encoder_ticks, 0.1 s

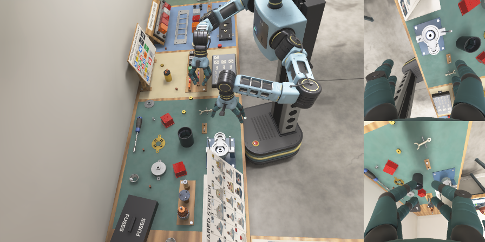R joints 71 -3 -61 83 -120 92 104, 475 151 1056, 19 36 -91, -87 49 2, 26, tips 19 -21 131, 19 21 131, -19 21 131, -19 -21 131. L joints 121 85 -108 109 -83 102 -6, 404 411 1074, 0 -1 -100, 86 -52 0, 112, tips 19 66 131, 19 -66 131, -19 -66 131, -19 66 131. Torso joints 724. Base. Camera 588 1173 2124, 2 -60 -80, -97 18 -16
2857,2013,1359,2991,680,3093,3226,26,19,-21,131,19,21,131,-19,21,131,-19,-21,131,3429,3012,823,3292,1109,3206,1977,112,19,66,131,19,-66,131,-19,-66,131,-19,66,131,724,0,0,2048

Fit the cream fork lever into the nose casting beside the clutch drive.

2856,2016,1359,2996,680,3095,3227,26,19,-21,131,19,21,132,-19,22,132,-19,-22,131,3430,3012,824,3295,1110,3207,1980,112,19,66,131,19,-66,131,-19,-66,131,-19,66,131,724,0,0,2048
